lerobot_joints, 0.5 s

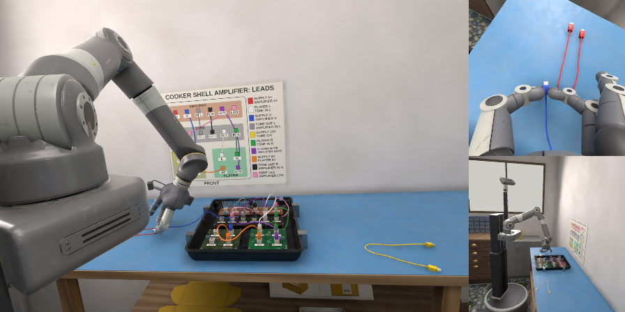R joints -41 61 -30 107 -85 -73 113, 456 255 36, -31 45 -84, 73 68 10, 5, tips 0 -16 158, 30 100 175, 0 12 160, -30 104 171. Torso joints 893. Base. Camera -128 -424 437, 85 50 -19, 49 -87 -8
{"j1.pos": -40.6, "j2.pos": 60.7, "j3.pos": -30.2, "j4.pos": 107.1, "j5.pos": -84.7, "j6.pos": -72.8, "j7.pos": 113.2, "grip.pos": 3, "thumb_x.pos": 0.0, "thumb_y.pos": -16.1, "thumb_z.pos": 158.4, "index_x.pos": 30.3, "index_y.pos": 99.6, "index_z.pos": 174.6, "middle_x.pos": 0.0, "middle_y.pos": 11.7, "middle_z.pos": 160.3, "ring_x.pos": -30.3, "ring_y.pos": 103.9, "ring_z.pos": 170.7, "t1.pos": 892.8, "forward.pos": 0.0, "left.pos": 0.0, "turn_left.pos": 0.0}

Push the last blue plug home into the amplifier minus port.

{"j1.pos": -40.7, "j2.pos": 60.2, "j3.pos": -30.3, "j4.pos": 107.1, "j5.pos": -85.2, "j6.pos": -73.0, "j7.pos": 113.5, "grip.pos": 0, "thumb_x.pos": 0.0, "thumb_y.pos": -11.6, "thumb_z.pos": 155.9, "index_x.pos": 30.3, "index_y.pos": 101.1, "index_z.pos": 173.4, "middle_x.pos": 0.0, "middle_y.pos": 6.7, "middle_z.pos": 158.3, "ring_x.pos": -30.3, "ring_y.pos": 101.1, "ring_z.pos": 173.2, "t1.pos": 892.8, "forward.pos": 0.0, "left.pos": 0.0, "turn_left.pos": 0.0}
